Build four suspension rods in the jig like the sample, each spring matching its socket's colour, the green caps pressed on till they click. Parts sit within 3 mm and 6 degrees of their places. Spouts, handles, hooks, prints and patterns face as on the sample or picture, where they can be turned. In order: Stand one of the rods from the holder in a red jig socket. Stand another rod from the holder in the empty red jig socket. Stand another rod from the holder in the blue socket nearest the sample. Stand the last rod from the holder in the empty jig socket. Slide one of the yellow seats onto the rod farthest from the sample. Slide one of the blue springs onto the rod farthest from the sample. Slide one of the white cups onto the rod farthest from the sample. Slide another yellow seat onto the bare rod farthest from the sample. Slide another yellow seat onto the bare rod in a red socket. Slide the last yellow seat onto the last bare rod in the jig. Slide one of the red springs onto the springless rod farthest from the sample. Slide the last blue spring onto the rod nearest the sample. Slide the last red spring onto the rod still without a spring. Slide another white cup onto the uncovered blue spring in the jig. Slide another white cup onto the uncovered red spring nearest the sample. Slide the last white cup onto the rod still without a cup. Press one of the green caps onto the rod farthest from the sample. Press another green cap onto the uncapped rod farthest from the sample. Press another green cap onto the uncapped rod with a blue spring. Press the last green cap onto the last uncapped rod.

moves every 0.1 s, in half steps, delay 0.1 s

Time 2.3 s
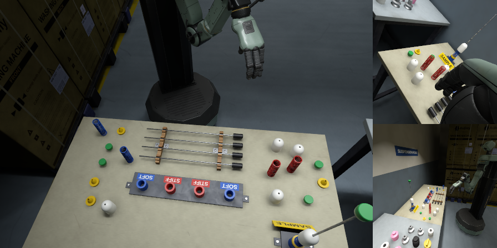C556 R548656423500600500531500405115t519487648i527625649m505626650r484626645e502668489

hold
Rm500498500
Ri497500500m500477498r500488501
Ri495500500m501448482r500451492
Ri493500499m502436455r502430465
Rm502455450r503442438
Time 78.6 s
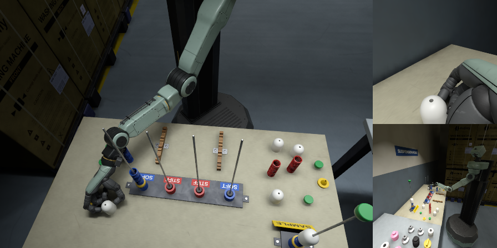C556 R412716305527573437408500461028t522524629i522589630m508553590r487548580e482675419

Rt500505500i500495500
hold
Rt500504500i500495500
Rt500503500i500495500
Rt500500499i500499499
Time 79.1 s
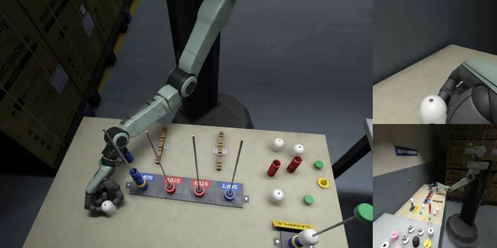C556 R412716305527573437408500461021t522528629i523583631m508553590r487548580e482675419

Rt501502499i501497498m500500497r500501497
Rt501506498i501494497m500499496r500500496
R500496500
R500478502t500507498i501493498m500500496r500500497
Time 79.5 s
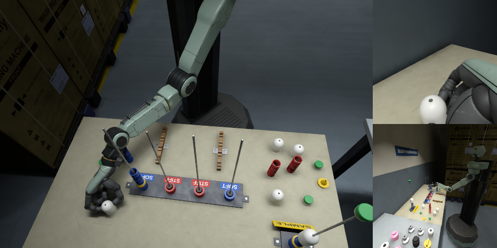C556 R412715305527573437408500461020t522529628i523582630m508552586r487548576e482675419

R501454504500496502500m500500496r500500497
R506428511500488502500m500500496r500500497
R511410519500480500500i501492498m500500496r500501497
R514400522500476498500m500500496r500501497
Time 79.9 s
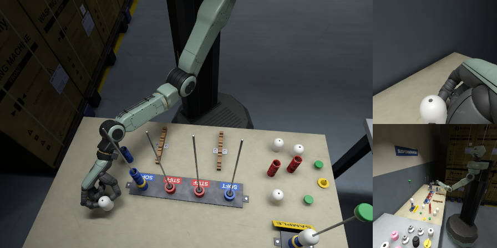C556 R413701308531574440411500454019t522529629i523583630m508552581r487549573e481674420

R514396524500472498500
R514396524500470500500m500501497r500501497
R514398524500468500500
R514398526500472498500
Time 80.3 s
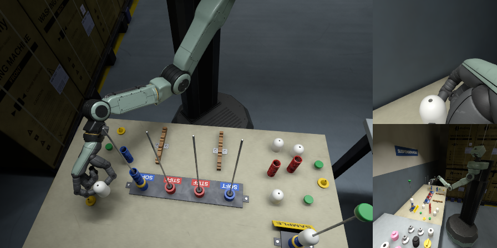C556 R417679313543574448423499436020t522529629i523582630m508553577r487550569e474669420

R516396528500480498500m500501499r500501498
R516396528500486500500
R518396527500490500500
R518398527502492498500
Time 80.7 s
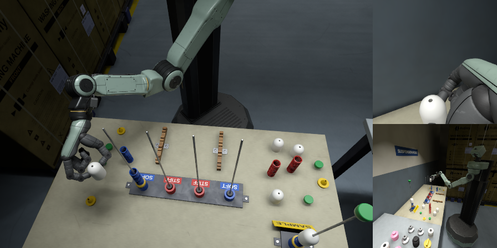C556 R421656320548574452431499428020t522529629i523582630m508554576r487551567e468663418

R518398527502492498500
R518398525500492498500
R518398525500492500500
R518396525500492500500
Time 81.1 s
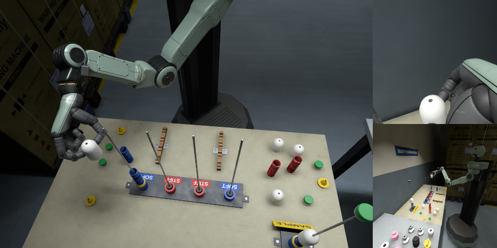C556 R425634326551574455434499425020t522529629i523582630m508554576r487551567e462654416

R520398525500492498500
R520400525500492498500
R520404523500492500500
R519424517502494500500
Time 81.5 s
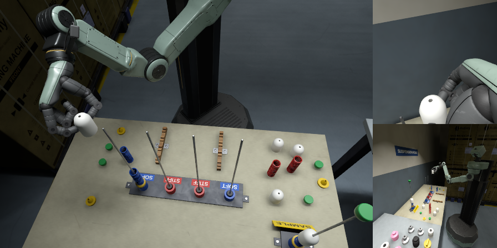C556 R430611332553573458438499421020t522529629i523582630m508554576r487551567e456641413

R516450510
R509476503500498500500
hold
hold
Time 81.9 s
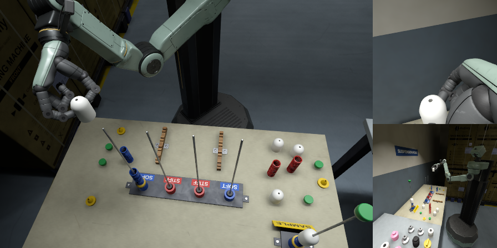C556 R432605333554574459440500420020t522529629i523582630m508554576r487551567e454637412

R518500487499500496500
R536500472
R541504467501500496500
R538510472501500496500
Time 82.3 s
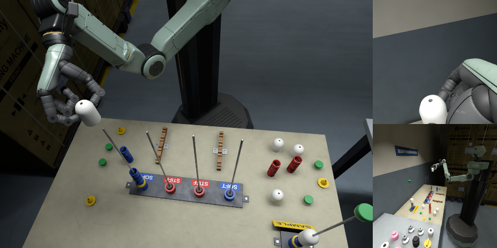C556 R438605328556572459440502420020t522529629i523582630m508554576r487551567e457638409

R524526484
R509544495
R502552500
R500552500500498498500
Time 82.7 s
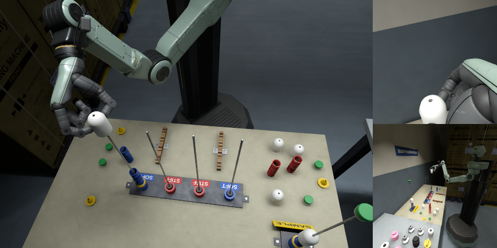C556 R441612326556572459440502420020t522529629i523582630m508554576r487551567e461642408

R500544500
R500538502
R500538502
R500544500
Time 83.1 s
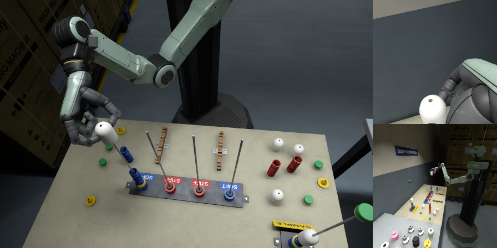C556 R441623326557572460440503420020t522529629i523582630m508554576r487551567e464651411

R500564500
R500588500
R500598500
R500602500
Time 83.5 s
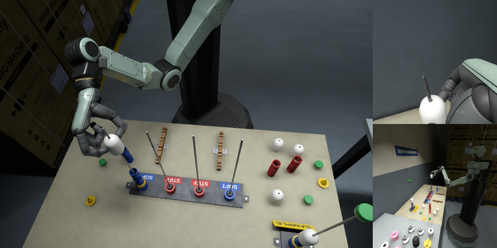C556 R441641326557571460440503420020t522529629i523582630m508554576r487551567e469663416

R500602500
R500602500
R502600500
R502596502
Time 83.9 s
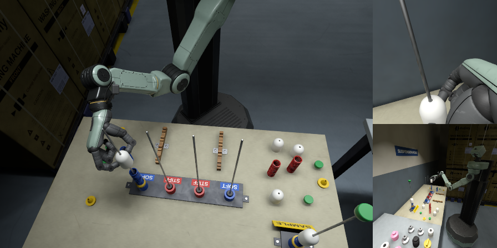C556 R441664326557571460440503420020t522529629i523582630m508554576r487551567e477673423

R500580502
R500562500
R500550500
R500546500
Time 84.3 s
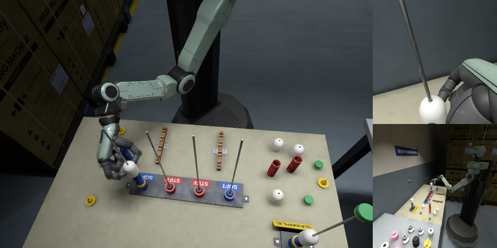C556 R441680326557571460440503420020t522529629i523582630m508554576r487551567e481679427

R500540500
R500536502
R500520502
R500504500
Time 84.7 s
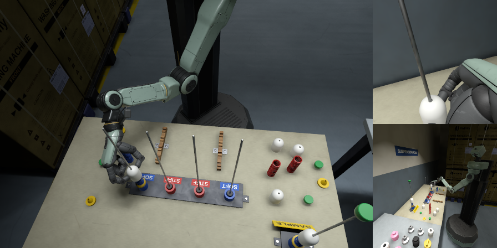C556 R441687326557571460440503420020t522529629i523582630m508554576r487551567e483681428

hold
hold
R500500500500502500500t500504499i500496499
R500500500500504500500t499500500i500499500
R502500500500504500500t500499500i500501500
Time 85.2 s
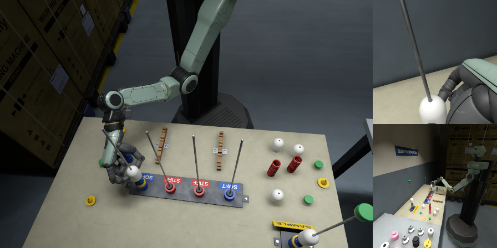C556 R441687326557572459439503420020t522529629i523583630m508554576r487551567e483681428

R498500502500504500500t500499500
R482502515t500499500i500501500
R466502526t500498500i500501500
R455504523500506502500t500495500i499505500m500500501r500500501
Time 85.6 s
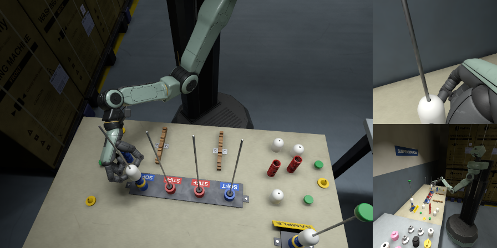C556 R437687329556572458438503422023t522527629i523584631m508554576r487551567e482681430

R452510514503512504500t500496500m500499506r500498506
R444520503505520505500m500498509
R434530492507530507500m500498509r500499506
R429534487507534509500m500500507r500499507
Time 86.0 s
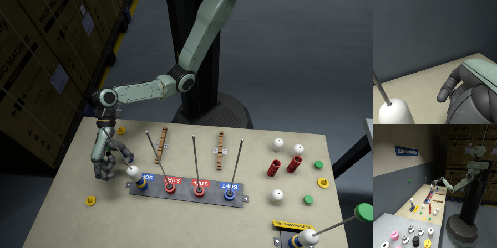C556 R424692329546575453426503432028t522523629i522589631m508552585r487549573e480680430

R428534483507534509500r500499506
R426536481507536507500m500501503
R424540480509536507500
R422542478509536507500m500500501r500500501
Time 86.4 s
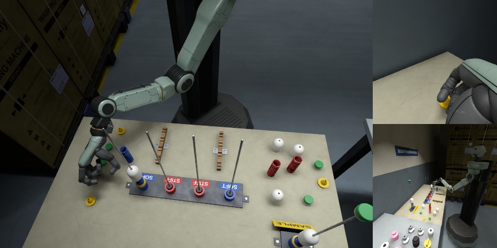C556 R406700325530580448411503454029t522523629i522589631m508553589r487548579e478677427

R424542478507536507500
R440534479507536507500
R459526484507534507500
R476520488509532507500
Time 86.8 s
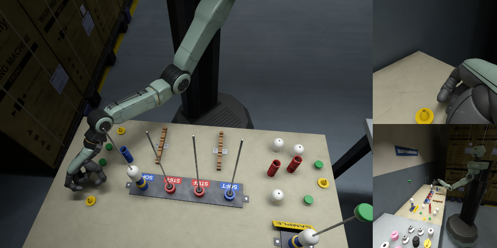C556 R392709321514584447402502478029t522523629i522589631m508553590r487548580e476671420

R490516487509528505500
R498518484507520503500
R501520484505512503500
R502512490502506502500
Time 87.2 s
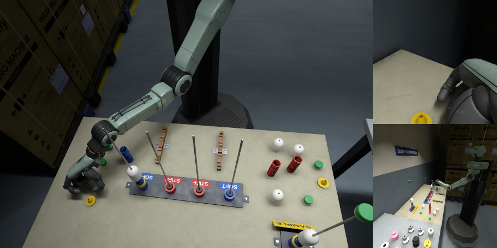C556 R390712319504586449400501492029t522523629i522589631m508553590r487548580e477669416

hold
hold
R500500500
hold
R500502498t500501500i500499500
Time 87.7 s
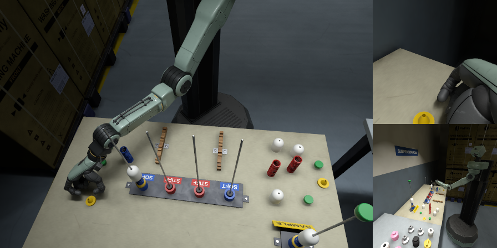C556 R390713318503587450400500494029t522523629i522589631m508553590r487548580e477668415

R502518488i500498499
R503534477500502500500t500504499i501495499m500500498r500500498
R502538475t500501500i500499500m500499500r500501500
R501530480m500500501r500500501
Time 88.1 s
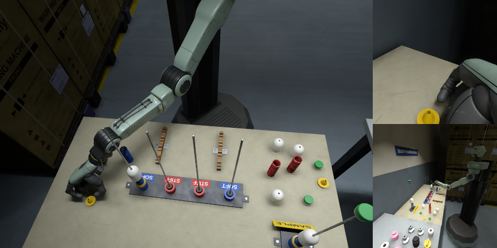C556 R390719314503587450400500495025t522525629i522586630m508553589r487548579e476664411

R502518490m500500501r500500501
Ri500501500
hold
hold
